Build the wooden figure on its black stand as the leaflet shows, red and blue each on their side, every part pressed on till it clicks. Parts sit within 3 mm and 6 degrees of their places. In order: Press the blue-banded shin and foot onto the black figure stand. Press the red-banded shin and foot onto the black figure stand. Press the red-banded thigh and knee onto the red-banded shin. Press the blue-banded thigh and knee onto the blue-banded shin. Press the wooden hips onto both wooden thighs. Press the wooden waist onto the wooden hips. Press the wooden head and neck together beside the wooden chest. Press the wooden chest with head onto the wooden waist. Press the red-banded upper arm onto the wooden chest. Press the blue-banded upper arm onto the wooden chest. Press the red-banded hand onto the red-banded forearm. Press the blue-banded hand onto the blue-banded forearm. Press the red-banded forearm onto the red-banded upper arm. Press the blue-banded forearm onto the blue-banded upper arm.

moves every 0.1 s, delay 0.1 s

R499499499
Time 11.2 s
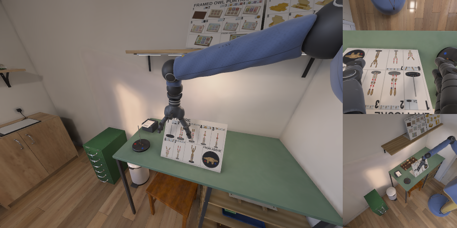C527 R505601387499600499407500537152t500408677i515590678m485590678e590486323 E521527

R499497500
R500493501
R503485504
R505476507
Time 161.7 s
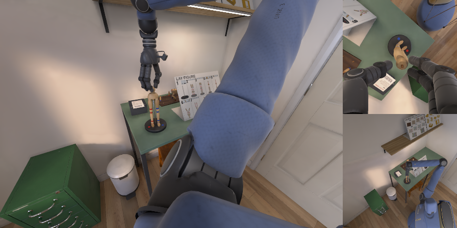C533 R476548398499600498453498412038t500470676i515530678m485530678e578455352 E428532

R489489522501503500500i500499500
R484500531501505501500t500499500
R479512539502506501500
R477520543503507501500
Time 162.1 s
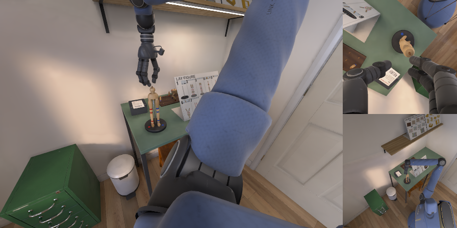C533 R471545409498600499448498414039t500469677i515530678m485530678e570454359 E428532

R477524545503507501500
R479526546503507502500
R485526548504507502500
R493525550504507502500
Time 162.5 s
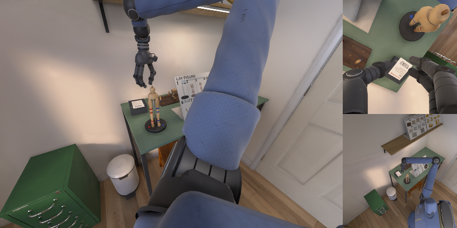C533 R462556429497600502440500420039t500469677i515530678m485530678e560459371 E428532

R503523551504507502500e491518523
R513522551504508502500e498518519
R522519549504507502500e505519517
R528517547503507502500e509520515
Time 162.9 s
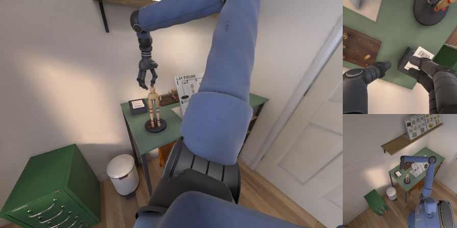C533 R465566450496600506432502427039t500469676i515530678m485530678e558466379 E428532

R534515545503506502500e512519512
R538514544503506502500e513518509
R541512541503506502500
R544510539503506501500
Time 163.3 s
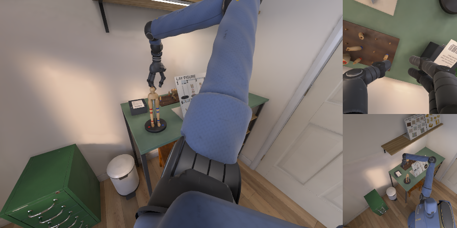C533 R476573467494599509426501432039t500469676i515530678m485530678e562471382 E428532

R546508537503505501500
R548508536503505501500
R549508535503505501500
R549507534502505501500
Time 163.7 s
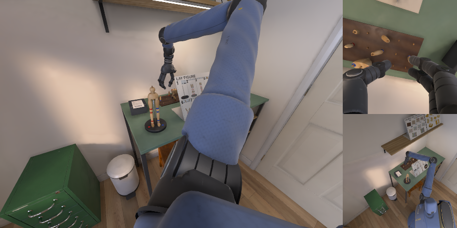C533 R498578486492599512421501439039t500469676i515530678m485530678e569478383 E428532

R549506534502504501500
R549507534502504501500
R549507534502505501500
R548507534502505501500
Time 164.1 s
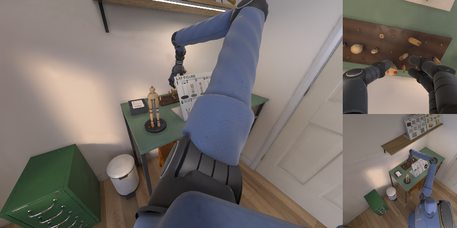C533 R518581500490599514417500444039t500469676i515530678m485530678e572483385 E428532

R548507533503505500500
R545507531503504500500
R537507526502504501500
R529507520
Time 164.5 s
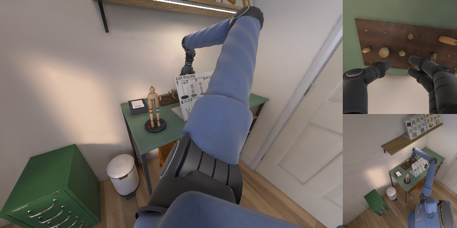C533 R536584513490598517414500449039t500469676i515530678m485530678e572487388 E428532

R519507512501502500500
R511505506
R504502501
hold
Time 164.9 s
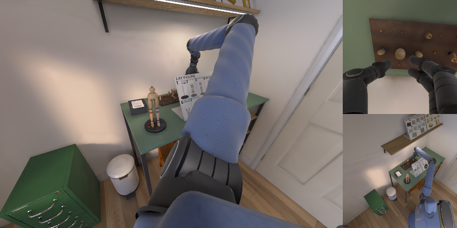C533 R545588519490598518412500452039t500469676i515530678m485530678e572491391 E428532

hold
R500502499
R500506499
R500513498
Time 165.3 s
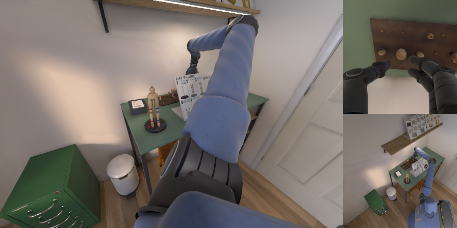C533 R545589519490598518412500452039t500469676i515530678m485530678e572492392 E428532

R500518498
R500521498
R500520499
R500514498
